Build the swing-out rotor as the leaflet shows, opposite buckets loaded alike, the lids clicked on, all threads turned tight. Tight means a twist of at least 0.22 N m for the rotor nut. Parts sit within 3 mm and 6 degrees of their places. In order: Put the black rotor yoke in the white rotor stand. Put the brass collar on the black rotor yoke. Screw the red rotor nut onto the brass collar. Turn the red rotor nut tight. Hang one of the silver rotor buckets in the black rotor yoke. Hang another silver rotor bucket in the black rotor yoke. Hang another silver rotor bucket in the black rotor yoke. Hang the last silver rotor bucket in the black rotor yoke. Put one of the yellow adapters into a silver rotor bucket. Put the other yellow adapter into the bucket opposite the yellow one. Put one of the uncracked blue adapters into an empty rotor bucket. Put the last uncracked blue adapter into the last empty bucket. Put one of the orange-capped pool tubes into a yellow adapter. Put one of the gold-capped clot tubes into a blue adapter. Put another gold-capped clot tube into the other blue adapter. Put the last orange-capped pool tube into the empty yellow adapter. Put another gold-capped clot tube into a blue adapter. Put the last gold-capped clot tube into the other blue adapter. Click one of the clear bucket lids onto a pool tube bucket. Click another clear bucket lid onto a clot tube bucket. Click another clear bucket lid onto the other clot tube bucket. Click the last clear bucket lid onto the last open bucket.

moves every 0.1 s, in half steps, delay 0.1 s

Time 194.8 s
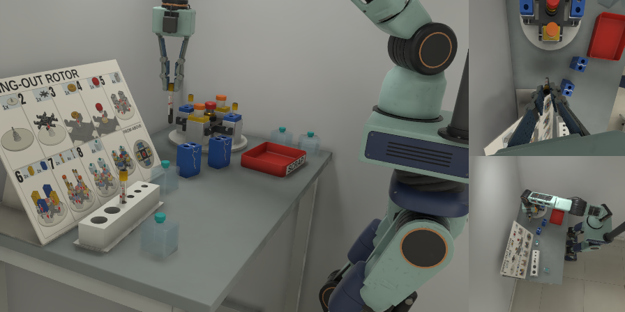C519 R467561568501600500599499487015e530466510

R515488631501506502500e483528581
R513488631501508502500
R512490627502508499500
R514492625502508499500
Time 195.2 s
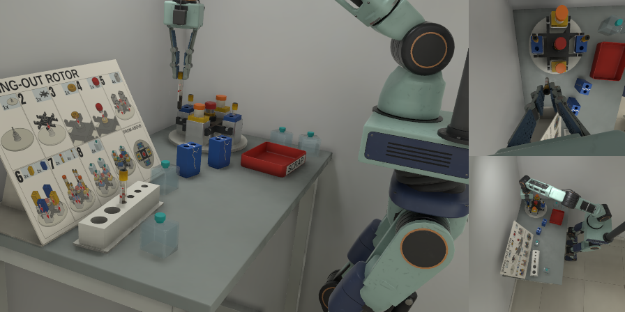C519 R470558597501600500598499482015e527472528

R512498611501506502500
R509510576501504502500
R505518542
R500514516502502501500
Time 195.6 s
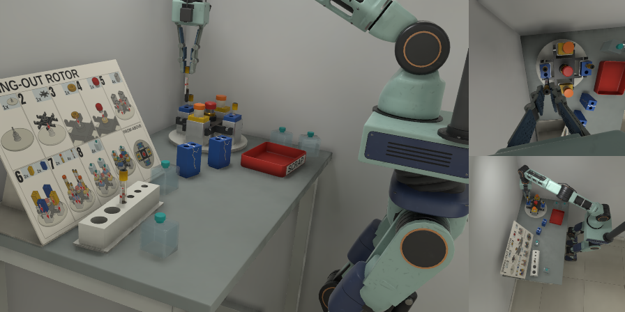C519 R473559618501600499598499478015e527481548

hold
hold
hold
R500508500504500499500
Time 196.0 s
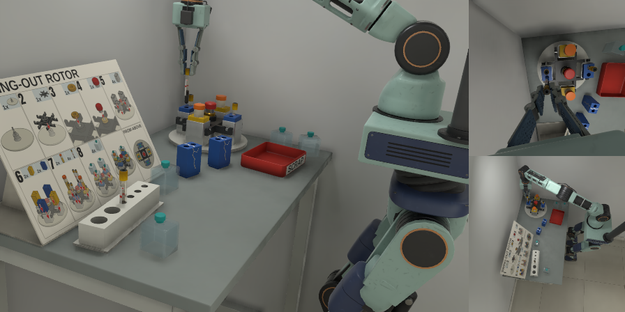C519 R473560619500600500597500477015e526482549

R501516502508500498500
R500524500
R500532500
R501544502
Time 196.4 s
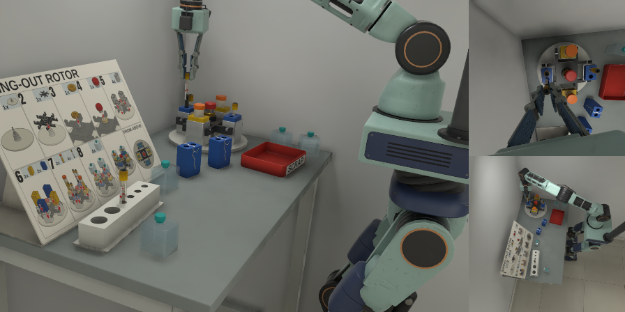C519 R473564619501600504597500477015e525482547

R501556502e487524497
R500560500
R499556498
R501540498
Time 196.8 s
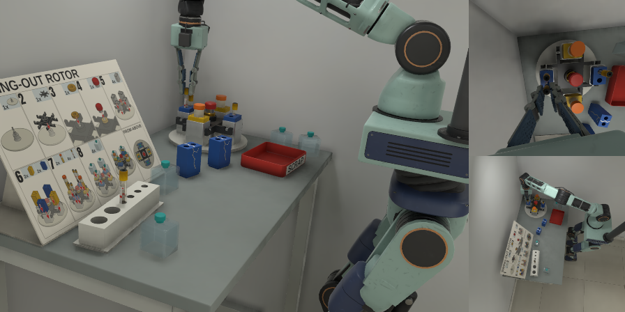C519 R473576619501600504597500477015e523487547

R500524500
R498510501
hold
hold
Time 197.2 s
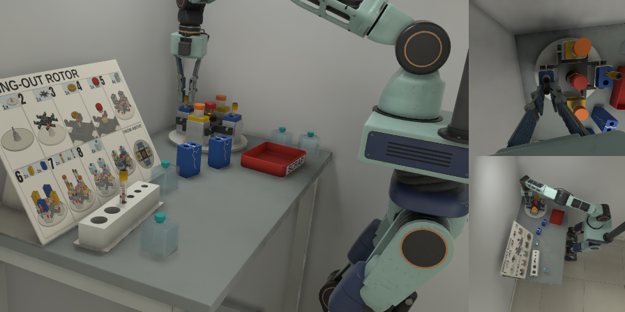C519 R473581619501600504597500477015e522489547

hold
hold
hold
R500500500500500500510
hold
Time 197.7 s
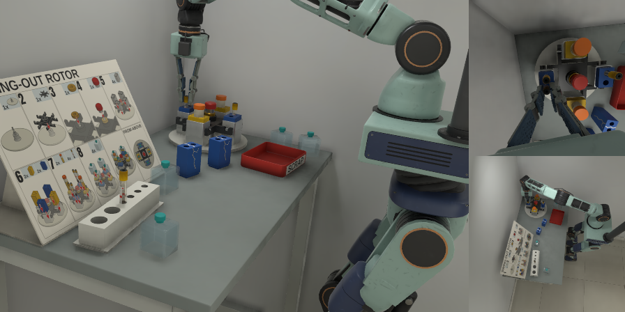C519 R473581619501600504597500477015e522489547

hold
hold
R500488500
R500466500
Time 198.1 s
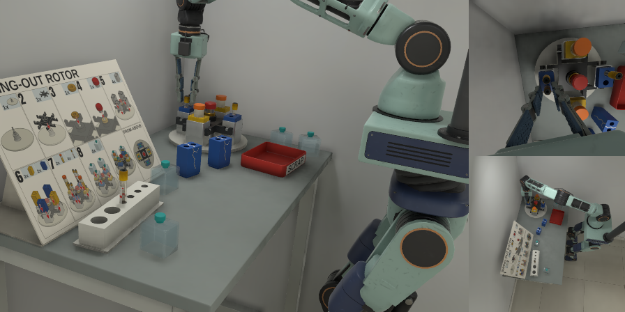C519 R473581619501600504597500477025e522489547

R498452486500498500507
R495456458
R492472425499496498500
R488486395499494498500e497460416
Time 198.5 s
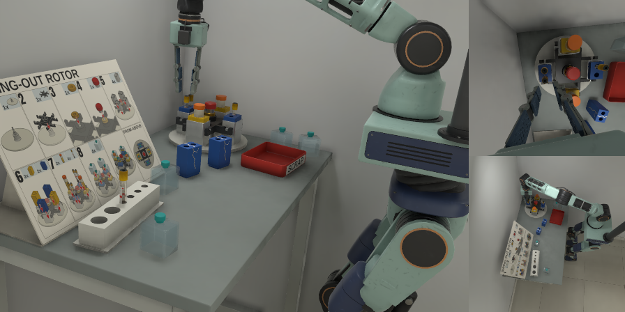C519 R472572613501600504598500478032e523484543

R483496380500492500500e499462407
R484500374498492501500e506466409
R486500375498492499500
R485500378499492498500
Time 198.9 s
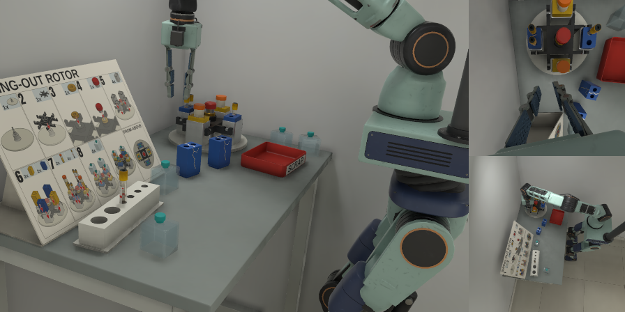C519 R469571587500600503599500484032e524475524

R484500374498492499500
R484500376498492499500
R484502376498492499500
R484502376498492501500e518492431
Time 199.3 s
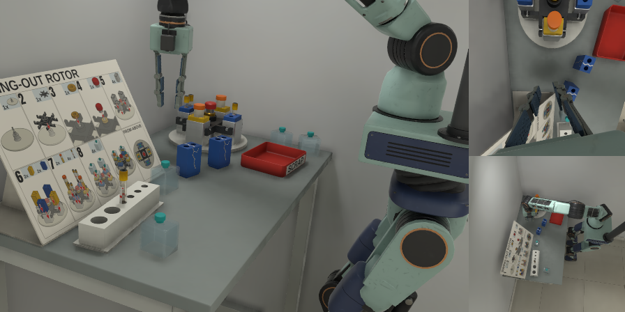C519 R466571559501600503600499491032e528469507

R484500376498492501500
R484500374498492501500
R485500378499492498500
R484500376498492499500
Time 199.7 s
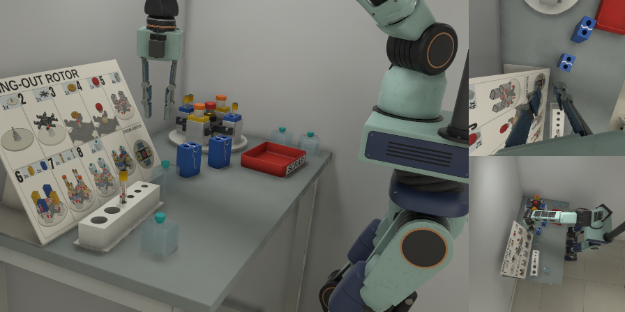C519 R462571532500600502600500497032e533467493

R484502374498492501500
R485500378498492501500e517514448
R484500374498492501500
R484502376498492501500
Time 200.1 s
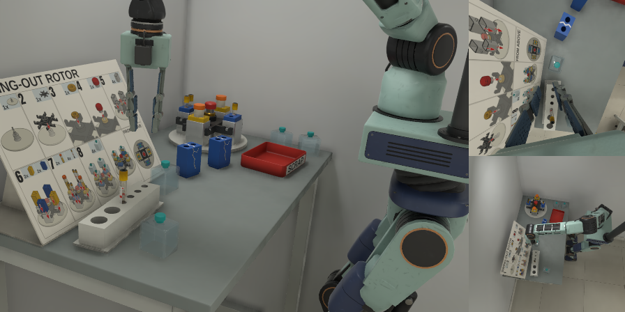C519 R459571504500600502600500503032e537469481

R485504380498492501500
R485510386498492501500
R487518408498494501500
R493524444
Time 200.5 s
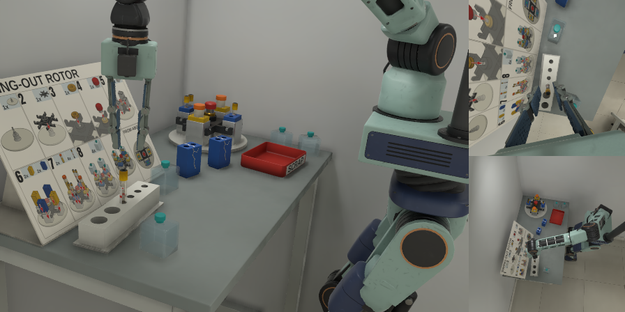C519 R456573478500600501600500509032e539474472

R496522476
R498512494
hold
R500500500
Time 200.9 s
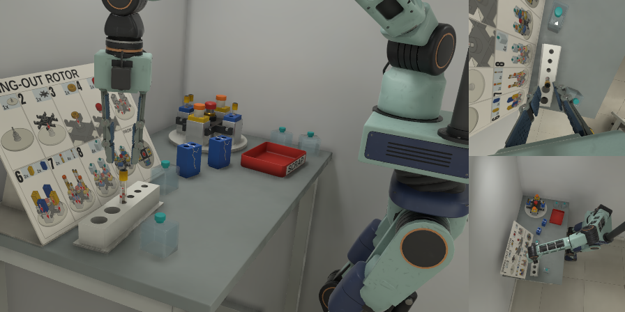C519 R455577473500600501600500509032e538478470

hold
R500510500500498500500
R502532501
R502546501e492522492
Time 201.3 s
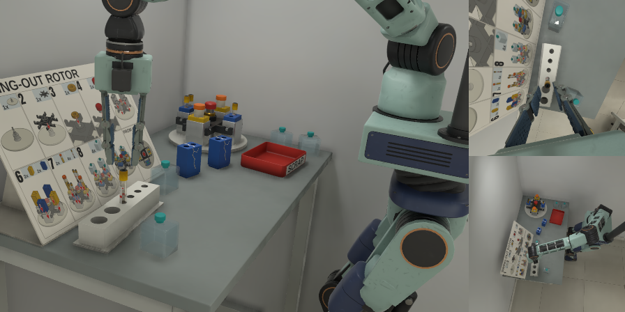C519 R455578473500600500599500510032e538478470

R500542500499500498500e492524492
R500528500499500498478
hold
hold
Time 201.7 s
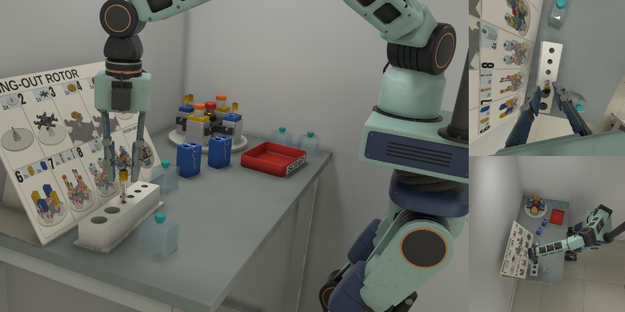C519 R455586473501600500599499510026e536483469

hold
hold
R500500500
R500490500
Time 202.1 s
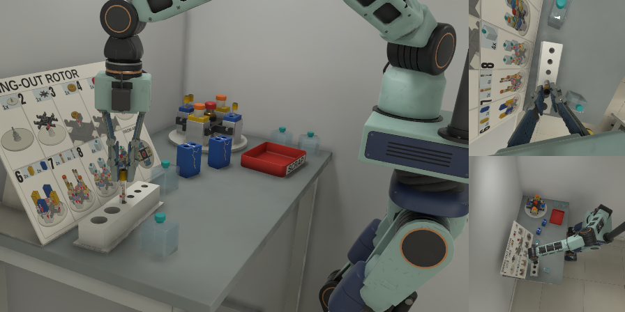C519 R455586473501600500599499510015e536483469

R500472500
R500452500
R500436500
R506434513
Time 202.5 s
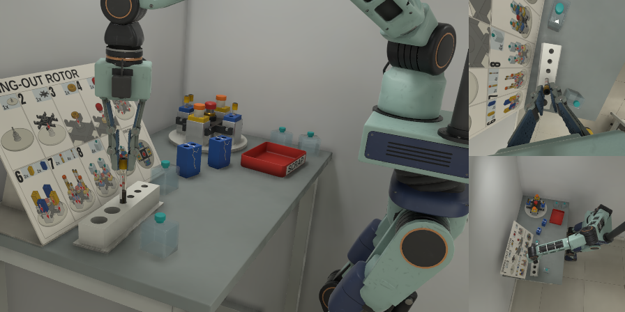C519 R455578473500600500599500510015e537480469

R518446543500502500500
R531462574500506500500
R540478601500508500500e521452525
R545486618500508500500e519456530
